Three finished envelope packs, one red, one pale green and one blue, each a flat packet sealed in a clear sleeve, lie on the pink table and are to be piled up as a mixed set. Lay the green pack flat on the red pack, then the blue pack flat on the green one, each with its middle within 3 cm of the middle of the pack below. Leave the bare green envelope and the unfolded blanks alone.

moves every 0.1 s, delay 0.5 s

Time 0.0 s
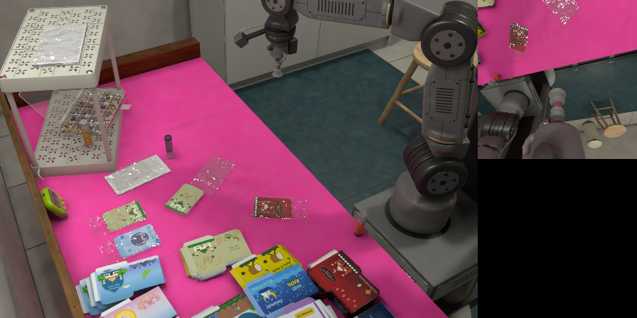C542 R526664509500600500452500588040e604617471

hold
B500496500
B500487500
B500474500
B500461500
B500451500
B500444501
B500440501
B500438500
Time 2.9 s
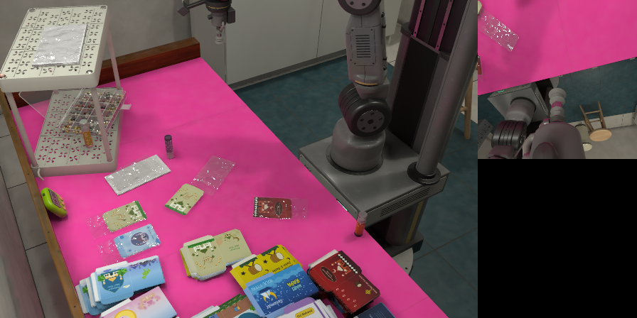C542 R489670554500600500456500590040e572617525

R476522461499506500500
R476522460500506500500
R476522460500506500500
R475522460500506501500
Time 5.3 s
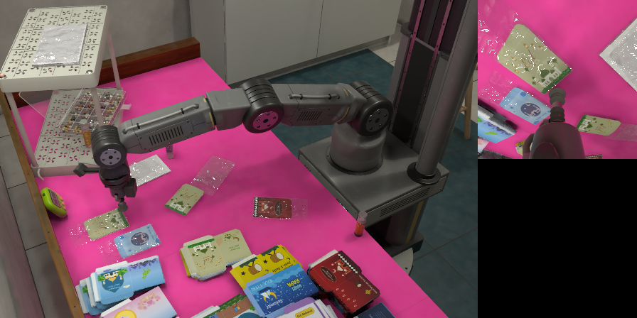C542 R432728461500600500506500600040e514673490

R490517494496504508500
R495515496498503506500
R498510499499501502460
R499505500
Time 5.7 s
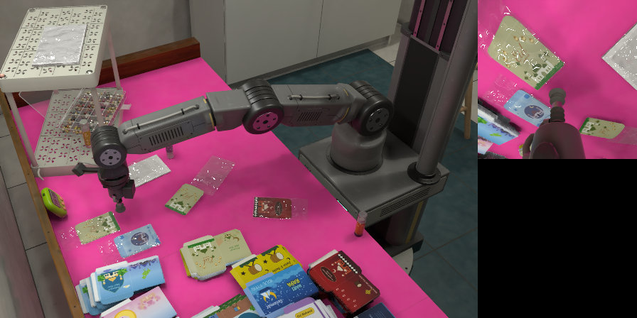C542 R429729460496600498508502600040e514674490

R500503500500500500500
R500502500
hold
hold
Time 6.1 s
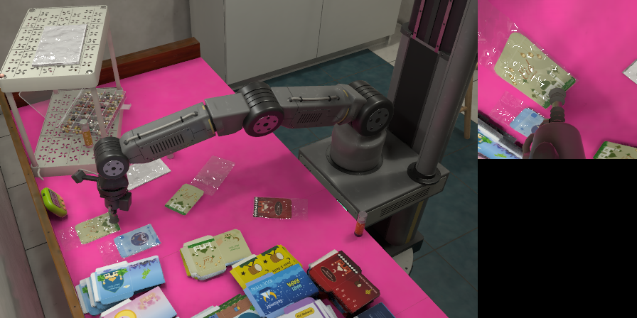C542 R426736458487599495513507599040e514675489

hold
R502489501
R504475501
R509466501
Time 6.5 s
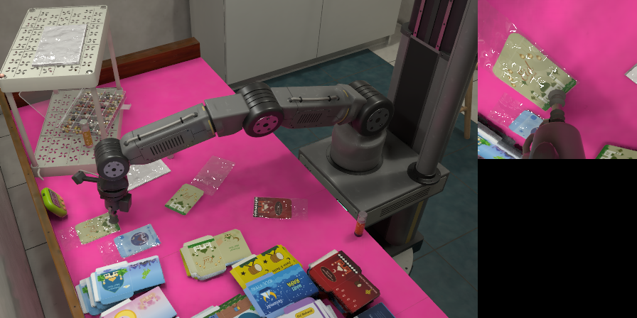C542 R425736458487599494512507599000e514675489

R512466501
R509477502
hold
R501500500
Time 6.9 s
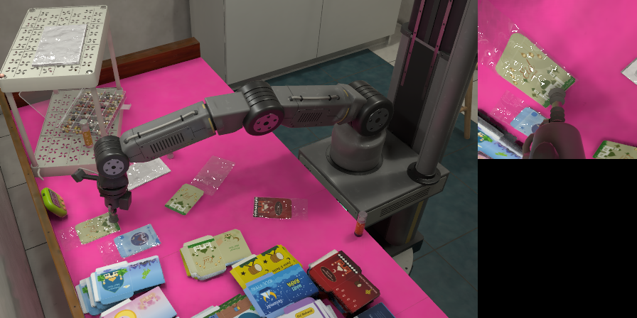C542 R426733458487599494513507599000e514674489

hold
hold
R492512496500500501540
R484523492499500502500
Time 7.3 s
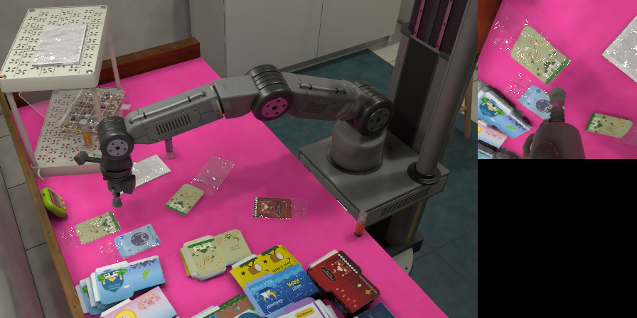C542 R430722459487599494512507599000e518664489

R485530492
R490528494499500502500
R494522497
R498513499500500501460
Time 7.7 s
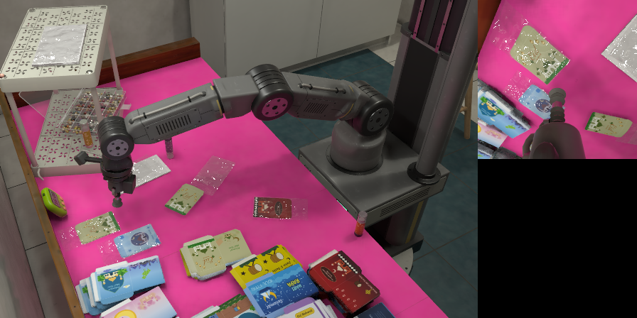C542 R429722458487599494512507599000e519663489

R500506500
hold
R500502500
hold
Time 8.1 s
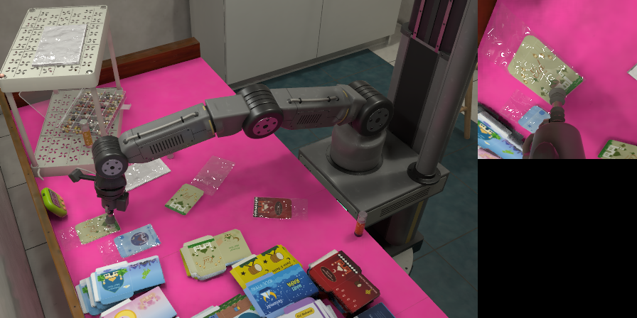C542 R424734455484599493512509599040e513676489

hold
hold
hold
R502489501
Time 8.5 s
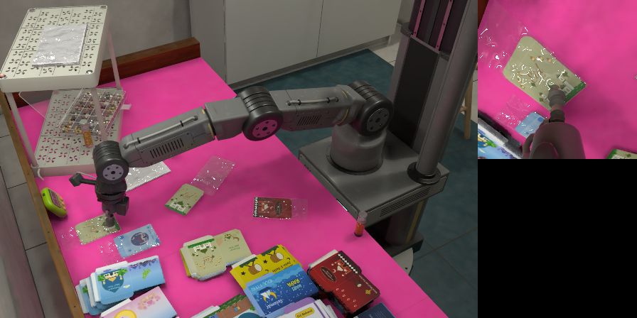C542 R424736455484598493512509599000e513677488

R504475502
R509465502
R512466502
R509477501
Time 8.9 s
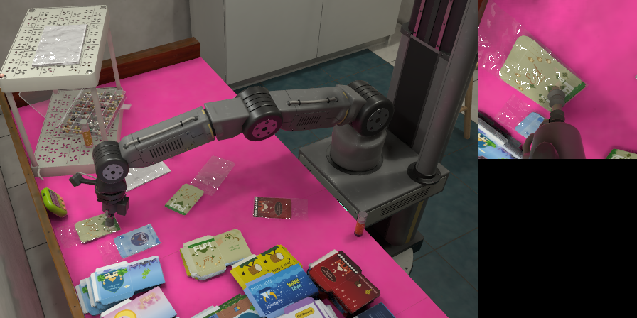C542 R424736455484599493512509599000e513678488

hold
hold
hold
R512498502501491500500
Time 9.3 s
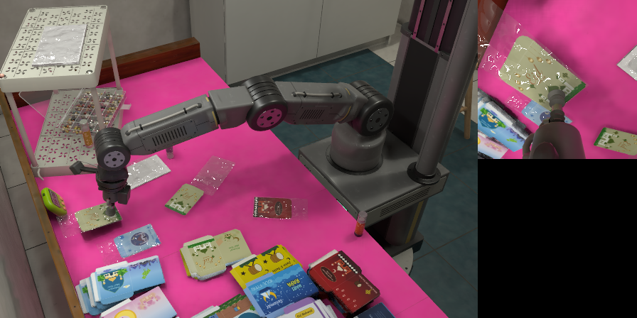C542 R426725456484598493512509599000e516670489

R526496505503481500500
R539493506505471500500
R546495507507463499500e532456506
R551495508507460499500e533459509
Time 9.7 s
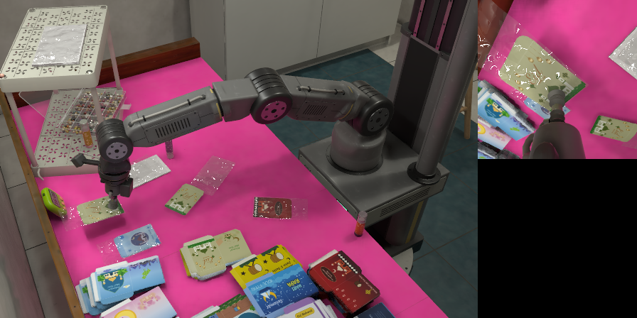C542 R428722456484599494512508599000e518665489

R552497508507459499500
R551498508506459499500
R551499507505459498500
R551500508505459498500
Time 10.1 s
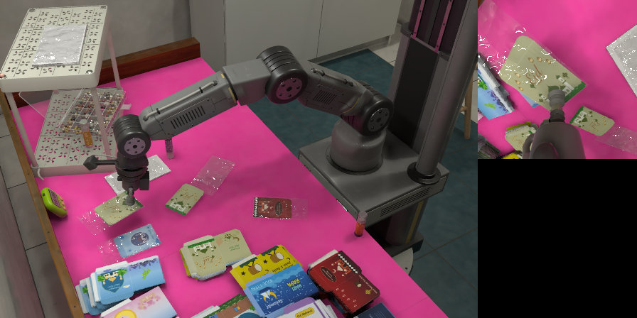C542 R441720458486599494478503598000e525652490

R551500508505458498500
R551500508505458498500
R551500508504459498500
R551500508503459498500
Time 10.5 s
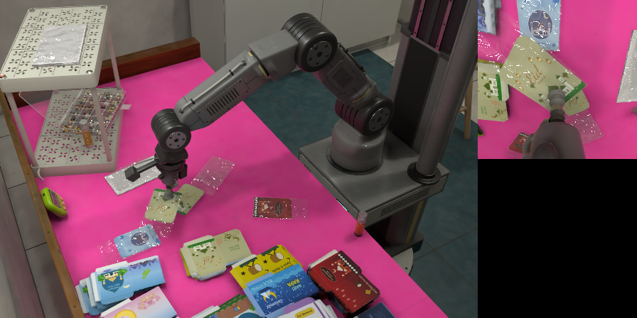C542 R463719462489599496425495566000e540635496

R550502508503459497500
R548509507503458497500
R544518507502460497500
R533526506502468498500
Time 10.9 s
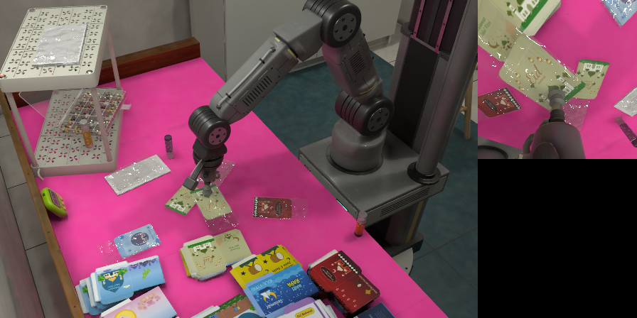C542 R486719465494600498401494508000e552626504

R521531503501477498500
R511529501500487498500
R504521501500496499530
R501512500
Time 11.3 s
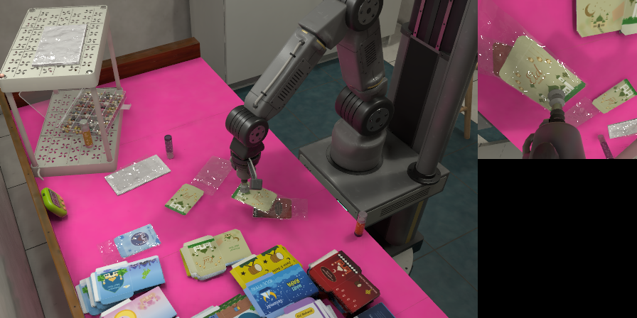C542 R508721468498600499415498448000e564620510

R501506500
R500503500
hold
hold
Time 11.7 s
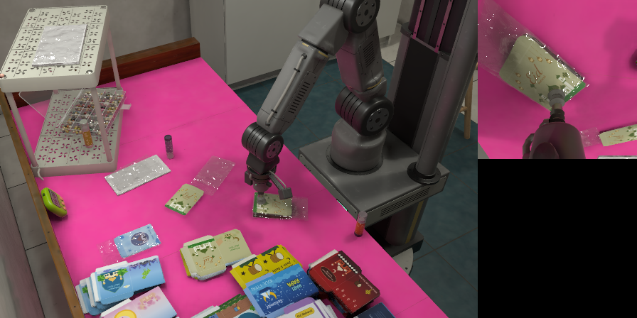C542 R516734470500600500434500425000e563621509

hold
hold
hold
R497491499
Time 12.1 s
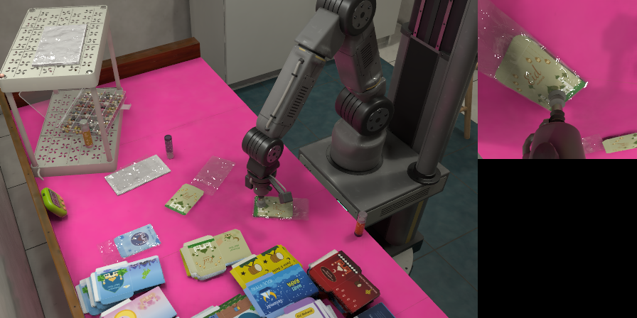C542 R516736470501600500434501425040e560622508

R493480498500502500500
R484473495500510500500
R474471490500520500500
R463477486500533500500
R456485483500543500500
R453493482501546500500
R452497482501547500500
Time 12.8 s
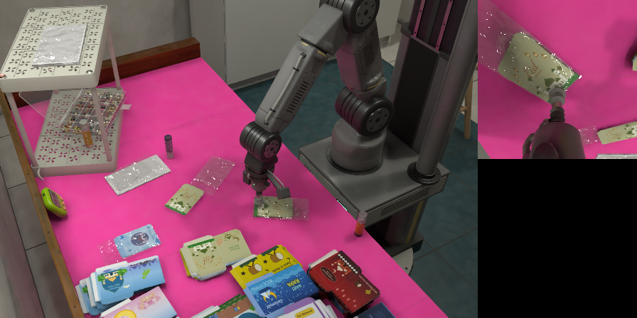C542 R514730469500600500431500427040e562621509

R452500482500547501500
R452500482500547501500
R452500482500547501500
R452501482500547501500
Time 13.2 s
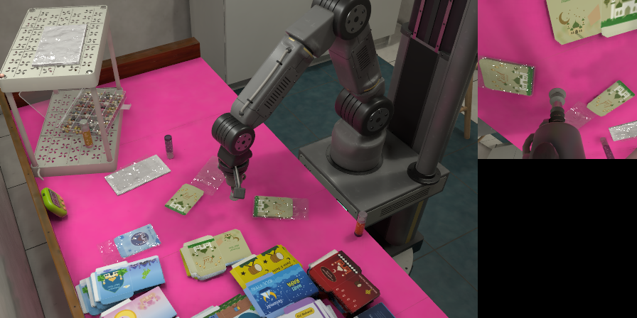C542 R497721463501600500404501473040e558623506

R452503482499547501500
R452505482499547501500
R454508483500547501500
R459511484500545501500
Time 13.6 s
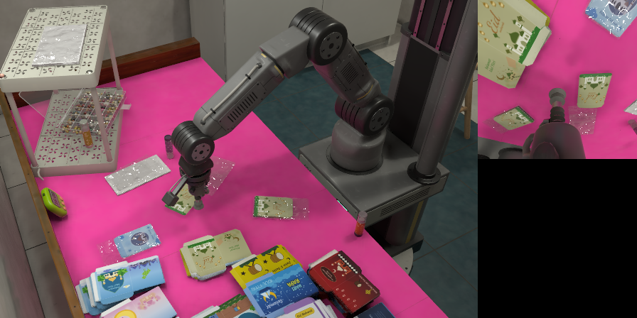C542 R476721455501600501410500543040e545632496

R468513488499536501500
R478513492499526501500
R488508496499514501500
R496503498499505500500
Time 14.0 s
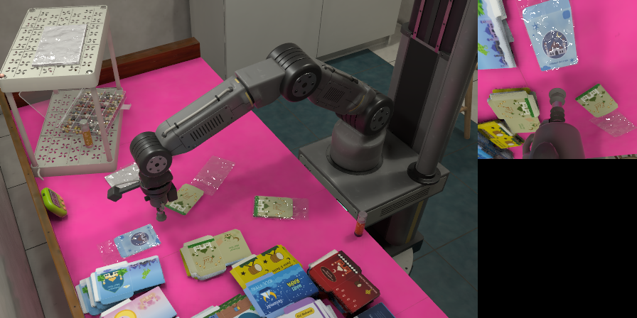C542 R455722447501600500460500592040e532648486

R500499500500501500500
R500500500
R500502500
R499512500
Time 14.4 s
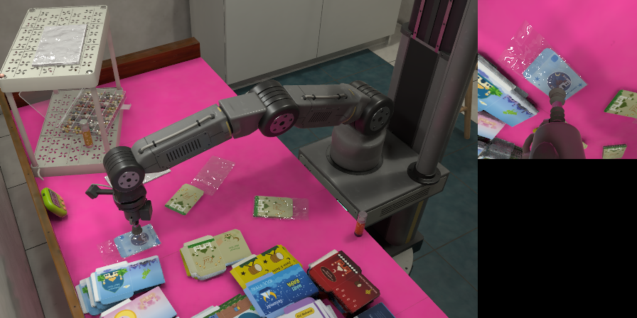C542 R442728442500600500508500600040e521668481

R500522500
R500521500
R500512500500500500460
R500505500
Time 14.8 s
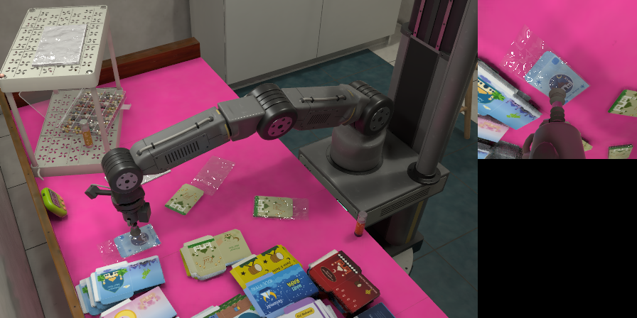C542 R442728442500600500510500600040e520670481

R500503500
hold
hold
hold
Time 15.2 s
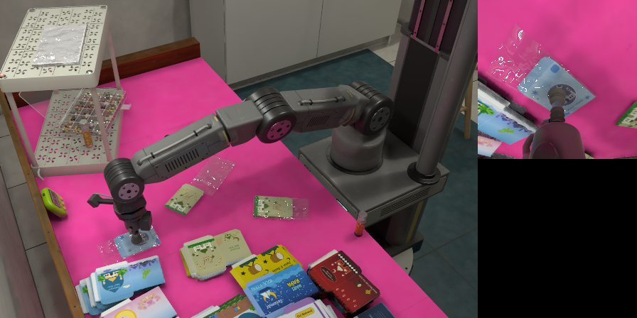C542 R442736442500600500510500600040e519672480

hold
hold
R501488501
R503475501
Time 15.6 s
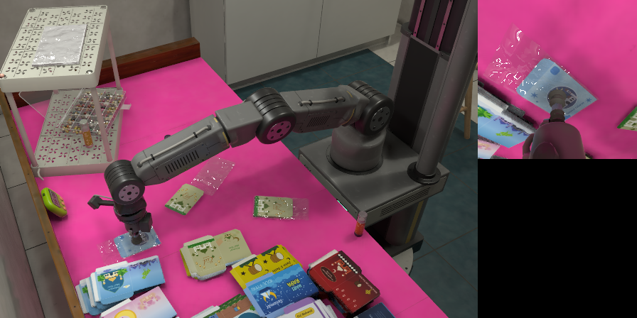C542 R442736442500600500510500600000e519673480

R508465503
R513466504
R510477503
hold
hold
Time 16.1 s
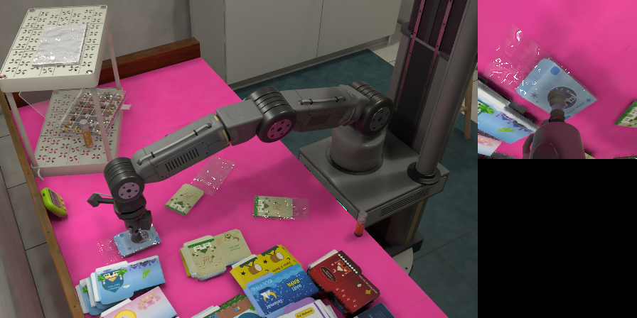C542 R442735442500600500510500600000e520672480

hold
hold
hold
hold
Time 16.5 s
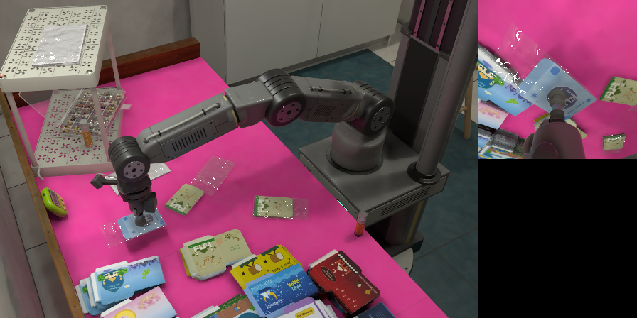C542 R446721444500600500510500600000e524662482

hold
R511498503500491500500
R523496507500481500500e520469502
R534494511500470500500
R540495513500462500500
R544494514500459500500
R546496515501458499500
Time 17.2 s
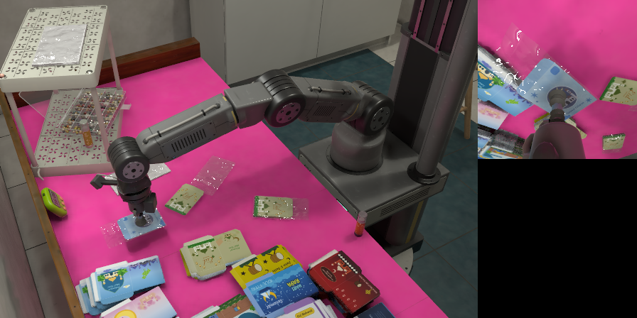C542 R446722443500600500510500600000e524662482

R546498515501458499500
R545499514500458499500
R544500514500458499500
R545500514500458500500
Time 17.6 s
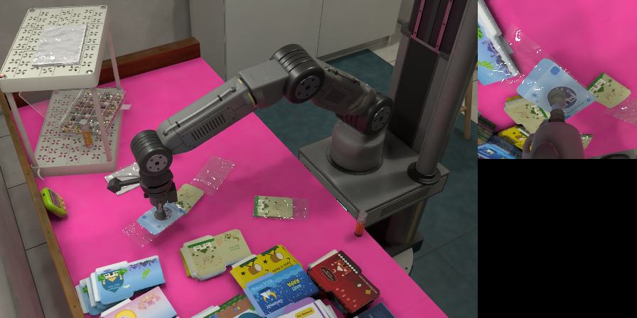C542 R460720448500600500468500595000e535645485

R545499515500459500500
R545500514501458500500
R544501514501458500500
R544503514501458499500
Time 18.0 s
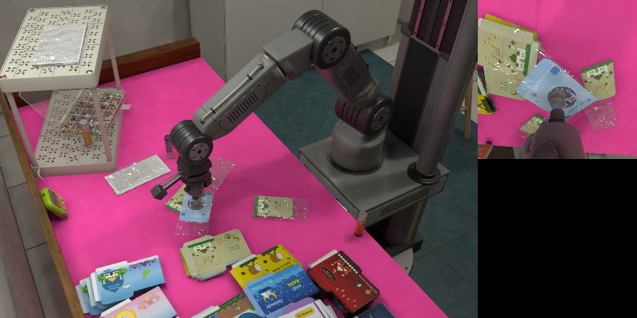C542 R480719454500600500417500556000e547631495

R543510514500458499500
R539518512500460499500
R528525509500467500500
R517529505500476500500
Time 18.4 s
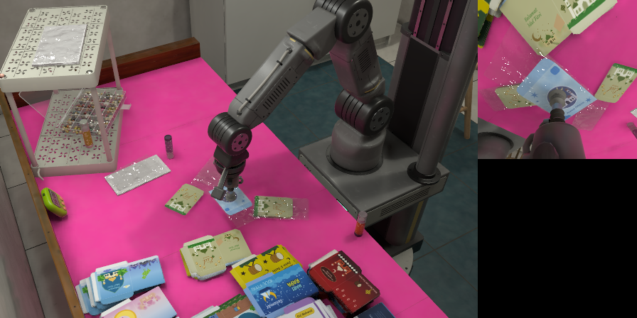C542 R500719460499600500400499496000e559623505

R509526503500488500500
R504519501500496500530
R501511500
R500506500
